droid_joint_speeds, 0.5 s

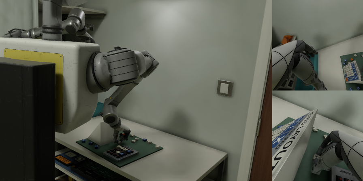R joints 91 15 -124 82 -128 56 -30, 625 -35 22, 11 17 -98, 84 -55 0, 5, tips 17 35 122, 18 65 123, 7 47 72, -11 44 64. L joints 79 60 -46 129 71 -102 79, 591 160 493, 0 0 -100, -100 0 0, 104, tips 9 10 133, 25 -112 135, 6 -113 135, -11 -113 131. Torso joints 835. Base. Camera -667 -537 621, 93 30 -20, 32 -94 7

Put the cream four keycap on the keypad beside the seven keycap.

[-0.01, -0.05, 0.22, -0.04, 0.58, 0.64, 0.53, 1.00, 0.002, 0.003, -0.002, 0.000, 0.000, 0.000, 0.000, 0.002, -0.003, 0.000, 0.000, 0.000, 0.00, 0.00, 0.00, 0.00, 0.00, 0.00, 0.00, 0.00, 0.000, 0.000, 0.000, 0.000, 0.000, 0.000, 0.000, 0.000, 0.000, 0.000, 0.000, 0.000, 0.000, 0.000, 0.000, 0.000]
